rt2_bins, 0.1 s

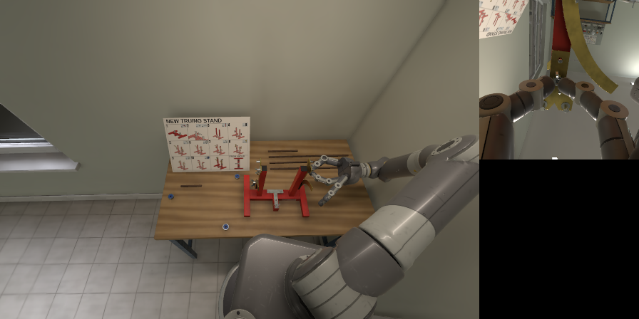R 485 -36 255, -21 97 -7, -97 -22 -6, 3, tips 0 -18 175, 30 123 159, 0 9 177, -30 125 157. Base. Camera 9 171 981, 54 12 -83, 22 -98 0

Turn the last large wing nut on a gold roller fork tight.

0 128 126 128 137 87 129 240 128 129 129 128 128 128 128 129 128 128 128 128 128 128 128
